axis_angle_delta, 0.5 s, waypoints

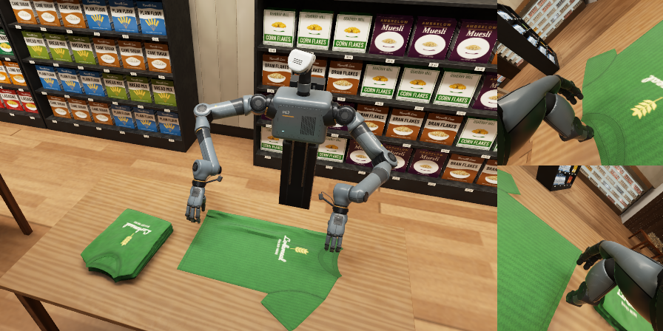R 618 -360 138, 1 0 -100, 100 -1 1, 60, tips 17 8 124, 27 85 125, 6 85 125, -16 85 121. L 619 237 140, 0 0 -100, -100 1 0, 60, tips 17 -8 124, 27 -85 124, 6 -85 124, -16 -85 121. Base. Camera 1628 168 1253, -77 -22 -60, -28 96 0

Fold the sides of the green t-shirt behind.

right position: 8.8 0.0 -5.0; rotation: -0.22 -0.91 -0.34 0.4; gripper: 6.1; thumb: 0.0 0.0 0.0; index: 0.0 0.1 0.0; middle: 0.0 0.1 0.0; ring: 0.0 0.0 0.0
left position: 8.9 -0.3 -5.1; rotation: -0.26 -0.96 -0.04 0.2; gripper: 6.1; thumb: 0.0 0.0 0.0; index: 0.0 0.0 0.0; middle: 0.0 0.0 0.0; ring: 0.0 0.0 0.0
